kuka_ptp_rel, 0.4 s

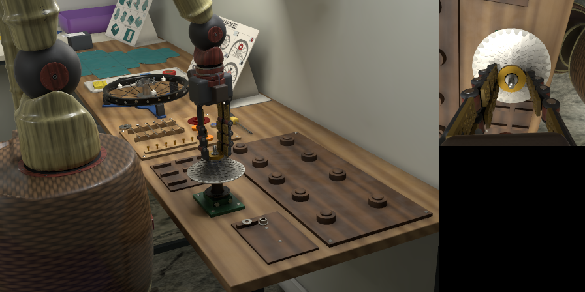R joints -8 -6 40 121 0 25 83, 380 50 947, 0 0 -100, -97 -26 0, 41. Torso joints 269. Camera -1 -1190 1487, 28 88 -38, 94 -32 -6

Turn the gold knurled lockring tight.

PTP_REL {A1 -0.16, A2 0.14, A3 -0.17, A4 -0.16, A5 -0.60, A6 0.47, A7 1.54}
GRIP(50.3)
